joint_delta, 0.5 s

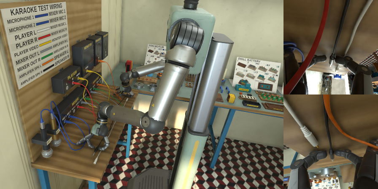R joints -9 29 -14 89 -14 -82 45, 371 -426 2, -2 -43 -90, 97 -22 8, 18, tips 0 -18 127, 23 101 131, 0 18 131, -23 102 129. L joints 10 20 -48 83 1 -89 40, 433 207 2, 9 41 -91, -99 8 -7, 20, tips 0 19 128, 23 -102 129, 0 -18 130, -23 -102 129. Torso joints 937. Base. Camera 174 1013 821, 4 -88 -48, -99 -10 9

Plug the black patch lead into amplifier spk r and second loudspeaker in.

R504500493492502505502490t500504502i500502498m500495500r500500500 L503498496493500503501486t500495501i500500499m500509500r500499500 T499 B500500500
